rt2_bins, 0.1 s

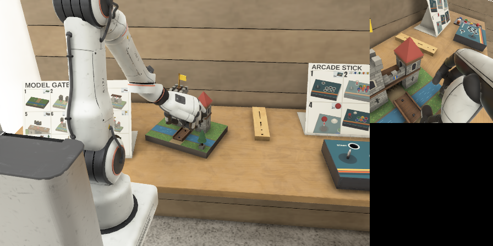R 545 -118 119, 38 6 -92, 21 -98 3, 34, tips 22 28 161, 22 105 162, 9 62 105, -14 57 94, -30 55 84. Base. Camera -521 -351 794, 83 18 -53, 21 -98 -1

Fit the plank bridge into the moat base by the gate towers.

0 124 126 133 129 127 142 193 128 128 128 128 128 128 128 128 128 128 128 128 128 128 128 128 128 128
